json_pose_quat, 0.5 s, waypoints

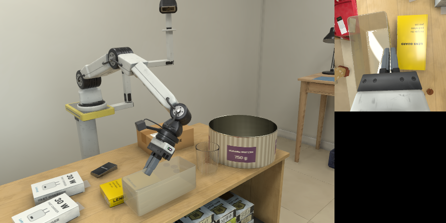R 715 -78 968, 0 -68 -73, -100 0 0, 2. Camera 1292 -419 1339, -78 56 -28, 60 80 -5
{"arm": {"position": [0.715, -0.078, 0.968], "rotation": [0.259, 0.658, -0.659, 0.256], "gripper": 0.002}}

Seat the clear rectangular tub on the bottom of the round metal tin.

{"arm": {"position": [0.717, -0.037, 1.052], "rotation": [0.225, 0.734, -0.573, 0.286], "gripper": 0.001}}
